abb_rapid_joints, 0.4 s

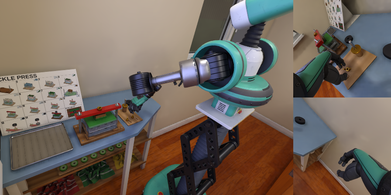R joints 81 65 -112 115 -145 43 -113, 446 -217 154, -1 0 -100, 98 18 0, 18, tips 15 30 125, 24 63 125, 6 63 126, -10 40 66, -21 39 60. L joints 57 40 -96 96 35 -96 140, 411 225 63, 0 1 -100, -30 -96 -1, 22, tips 15 -29 124, 24 -66 125, 6 -66 125, -10 -40 65, -22 -39 59. Torso joints 426. Base. Camera -253 808 718, 60 -61 -52, -63 -76 15
T_ROB_R: MoveAbsJ [81.1,65.2,-112.0,115.2,-145.1,42.9,-112.7], vmax, fine, tool0;
T_ROB_R: g_MoveTo 17.8;
T_ROB_R: Set_thumb [14.8,30.4,124.6];
T_ROB_R: Set_index [23.9,63.2,125.2];
T_ROB_R: Set_middle [6.0,63.0,125.5];
T_ROB_R: Set_ring [-9.9,40.2,65.9];
T_ROB_R: Set_little [-21.1,38.7,59.9];
T_ROB_L: MoveAbsJ [57.1,39.6,-95.6,96.3,35.4,-96.4,140.3], vmax, fine, tool0;
T_ROB_L: g_MoveTo 21.7;
T_ROB_L: Set_thumb [15.0,-28.9,123.8];
T_ROB_L: Set_index [23.7,-65.7,125.2];
T_ROB_L: Set_middle [6.3,-65.6,124.8];
T_ROB_L: Set_ring [-9.8,-39.8,65.0];
T_ROB_L: Set_little [-21.7,-39.0,58.6];
Set_torso [425.9];
Set_base [0.0,0.0,0.0];

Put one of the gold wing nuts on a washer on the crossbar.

T_ROB_R: g_MoveTo 17.9;
T_ROB_R: Set_thumb [14.8,29.8,124.6];
T_ROB_R: Set_middle [6.0,63.6,125.5];
T_ROB_R: Set_ring [-9.9,40.3,65.7];
T_ROB_R: Set_little [-20.8,38.6,60.0];
T_ROB_L: MoveAbsJ [56.6,39.7,-95.7,95.5,34.9,-95.4,140.2], vmax, fine, tool0;
T_ROB_L: g_MoveTo 24.5;
T_ROB_L: Set_thumb [14.9,-26.8,124.1];
T_ROB_L: Set_index [23.7,-67.0,125.2];
T_ROB_L: Set_middle [6.8,-66.8,125.2];
T_ROB_L: Set_ring [-9.9,-39.9,66.1];
T_ROB_L: Set_little [-21.3,-39.0,59.6];
Set_base [0.0,-0.1,0.0];
